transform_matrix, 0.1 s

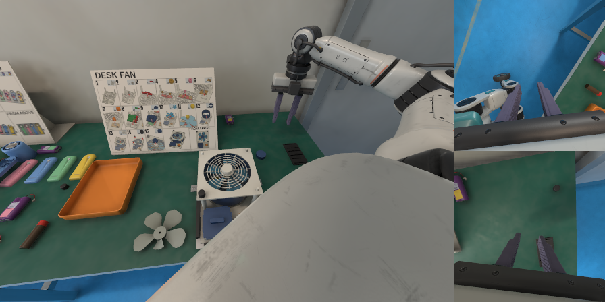R 360 -554 98, -1 1 -100, -80 -60 0, 44. L 316 327 135, 0 0 -100, 100 1 0, 40. Base. Head -42 46. Camera 130 -54 444, 52 -46 -72, -67 -74 0
right matrix: 0.601 -0.799 -0.006 0.360 -0.799 -0.601 0.015 -0.554 -0.016 -0.004 -1.000 0.098; gripper: 0.044
left matrix: -0.006 1.000 -0.004 0.316 1.000 0.006 0.004 0.327 0.004 -0.004 -1.000 0.135; gripper: 0.040
base: 0.000 0.000 0.000
head: -0.733 0.803

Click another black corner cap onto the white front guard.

right matrix: 0.529 -0.849 -0.002 0.374 -0.849 -0.529 0.000 -0.609 -0.001 0.001 -1.000 0.088
left matrix: -0.006 1.000 -0.005 0.316 1.000 0.006 0.005 0.328 0.005 -0.005 -1.000 0.135
head: -0.731 0.803
